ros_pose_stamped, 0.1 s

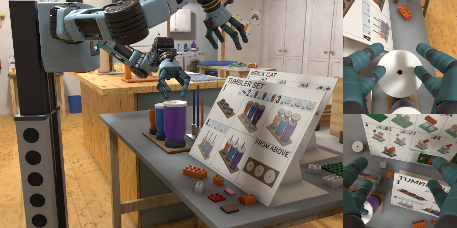R 584 -172 377, 49 35 -80, 58 -82 0, 84, tips 19 -50 131, 19 51 131, -19 50 131, -19 -50 131. L 408 -133 210, 15 -69 -71, -98 -22 0, 42, tips 18 29 131, 19 -29 131, -19 -29 131, -19 29 131. Base. Camera 323 -1316 386, 6 98 -21, 100 -6 -1
right_pose: {position: {x: 0.5845, y: -0.1723, z: 0.3774}, orientation: {x: -0.904, y: -0.286, z: -0.301, w: 0.097}}
right_gripper: {position: 0.0842}
right_thumb: {thumb_x: 0.0191, thumb_y: -0.0498, thumb_z: 0.1307}
right_index: {index_x: 0.0186, index_y: 0.0506, index_z: 0.1312}
right_middle: {middle_x: -0.0186, middle_y: 0.0501, middle_z: 0.1312}
right_ring: {ring_x: -0.0186, ring_y: -0.0496, ring_z: 0.1311}
left_pose: {position: {x: 0.4084, y: -0.1333, z: 0.2104}, orientation: {x: 0.720, y: -0.578, z: 0.299, w: 0.240}}
left_gripper: {position: 0.0421}
left_thumb: {thumb_x: 0.0185, thumb_y: 0.0292, thumb_z: 0.1311}
left_index: {index_x: 0.0186, index_y: -0.0291, index_z: 0.1311}
left_middle: {middle_x: -0.0186, middle_y: -0.0289, middle_z: 0.1311}
left_ring: {ring_x: -0.0186, ring_y: 0.0294, ring_z: 0.1312}
base: {forward: 0.0000, left: 0.0000, turn_left: 0.000}

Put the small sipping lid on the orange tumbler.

right_pose: {position: {x: 0.5846, y: -0.1723, z: 0.3772}, orientation: {x: -0.905, y: -0.287, z: -0.301, w: 0.097}}
right_gripper: {position: 0.0847}
right_thumb: {thumb_x: 0.0190, thumb_y: -0.0501, thumb_z: 0.1307}
right_index: {index_x: 0.0186, index_y: 0.0506, index_z: 0.1311}
right_middle: {middle_x: -0.0186, middle_y: 0.0511, middle_z: 0.1310}
right_ring: {ring_x: -0.0186, ring_y: -0.0506, ring_z: 0.1310}
left_pose: {position: {x: 0.4076, y: -0.1281, z: 0.2257}, orientation: {x: 0.724, y: -0.573, z: 0.300, w: 0.238}}
left_gripper: {position: 0.0683}
left_thumb: {thumb_x: 0.0185, thumb_y: 0.0452, thumb_z: 0.1311}
left_index: {index_x: 0.0186, index_y: -0.0451, index_z: 0.1311}
left_middle: {middle_x: -0.0186, middle_y: -0.0449, middle_z: 0.1311}
left_ring: {ring_x: -0.0186, ring_y: 0.0454, ring_z: 0.1312}
base: {forward: 0.0000, left: -0.0002, turn_left: 0.000}
